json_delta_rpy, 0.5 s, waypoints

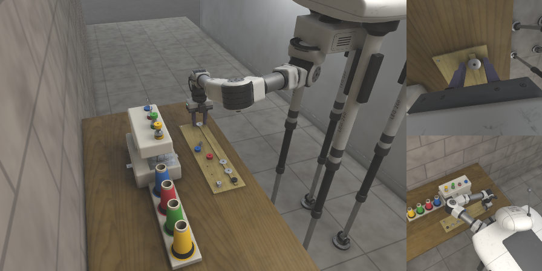R 579 -218 26, 0 0 -100, -100 1 0, 40. Base. Camera 949 869 775, -27 -77 -58, -94 33 0

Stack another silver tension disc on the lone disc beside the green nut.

{"arm": {"position": {"x": -0.2, "y": 0.0, "z": 0.2}, "grip": 0.00}, "base": {"forward": -0.1, "left": 0.0, "turn_left": 0.0}}
